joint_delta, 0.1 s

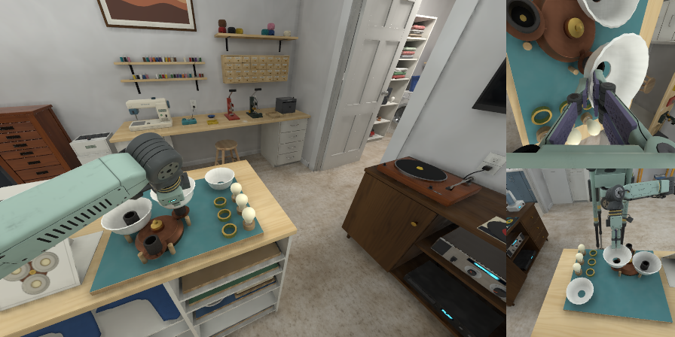R joints -77 107 65 129 90 84 -154, 678 60 174, 52 7 -85, 84 11 53, 6. Torso joints 618. Base. Camera 240 -31 529, 79 -29 -54, -34 -94 0

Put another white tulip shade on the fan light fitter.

R498499498503497501499494 B500500500
